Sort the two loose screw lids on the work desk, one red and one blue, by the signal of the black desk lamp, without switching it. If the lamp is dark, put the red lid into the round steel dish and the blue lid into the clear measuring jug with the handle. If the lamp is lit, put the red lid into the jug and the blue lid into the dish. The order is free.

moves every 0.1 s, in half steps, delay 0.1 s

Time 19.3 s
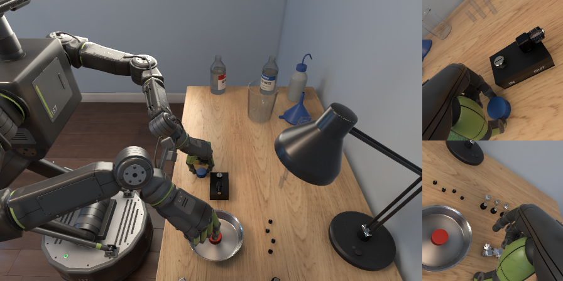C543 R491642331500600500596500471047t515504624i515589625m506544574r490540566l478539560e396601312 L491676406500600501401500486017t515475624i515431625m506456567r490460560l479460554e439620474

L501428504
L506410513500500498500m500500497r500499498l500499498
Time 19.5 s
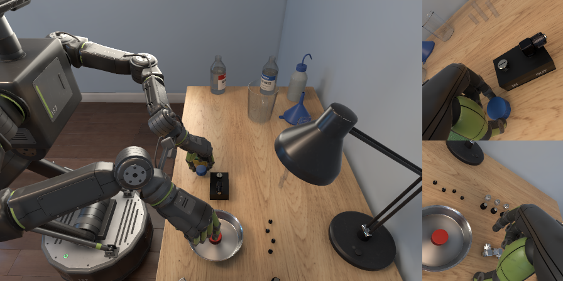C543 R491642331500600500596500471047t515504624i515589625m506544574r490540566l478539560e396601312 L492671406500600500401500486017t515476624i515431625m506456566r490459558l479460553e439618475

L515410526e507452519
L532428547499500494500e508458537
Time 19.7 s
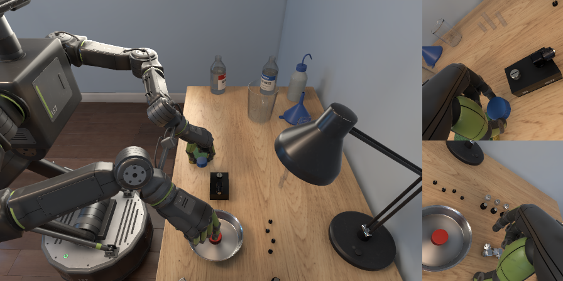C543 R491642331500600500596500471047t515504624i515589625m506544574r490540566l478539560e396601312 L493661407501600500401501486017t515476624i515431625m506456564r490459557l478460552e440614476

L550450569501502492500m500499499r500499499l500499499
L556464580501502492500
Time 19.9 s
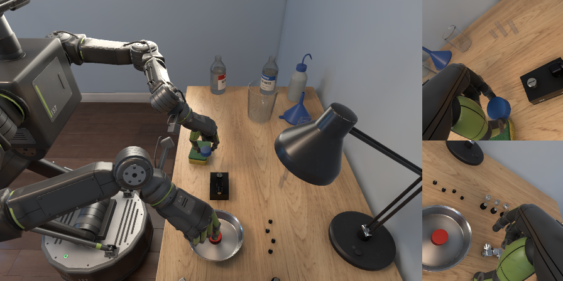C543 R491642331500600500596500471047t515504624i515589625m506544574r490540566l478539560e396601312 L497655413503600500401503486017t515476624i515431625m506456564r490458557l478459552e441609480

L558462579500502490500
L556462578500502490500
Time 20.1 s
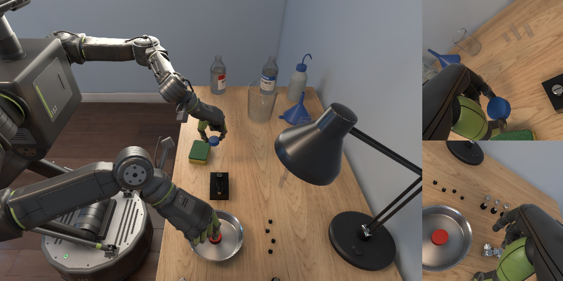C543 R492642331500600500596500471047t515504624i515589625m506544574r490540566l478539560e396601312 L504651422506600501401506487018t515476624i515431625m506455563r490458556l478459551e442608486

L556462578500502490500
L558462577500502490500e496482547
